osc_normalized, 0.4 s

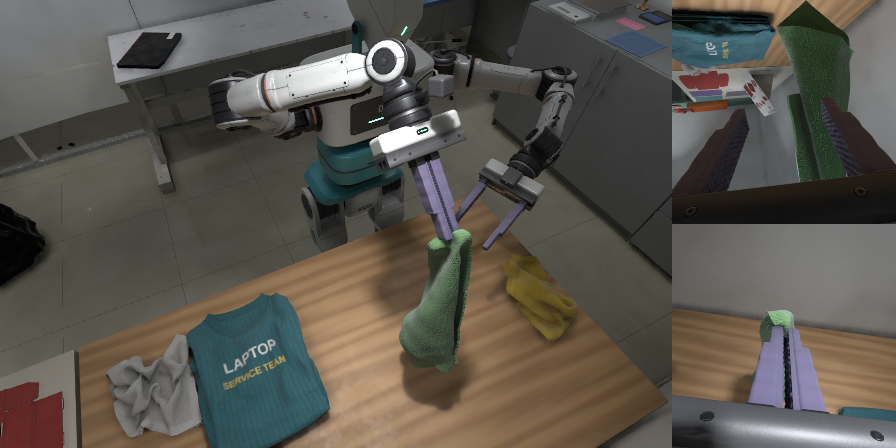R 618 -183 1365, 74 0 -67, -2 -100 -2, 3. L 531 -7 1149, 28 -87 -41, 95 31 0, 75. Base. Camera 870 -481 1835, -57 26 -78, 44 90 -3

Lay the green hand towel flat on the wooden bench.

[0.000, 0.000, 0.000, 0.000, 0.000, 0.000, 1.00, 0.177, -0.135, 0.080, -0.002, 0.002, -0.139, -0.09, 0.000, 0.000, 0.000]
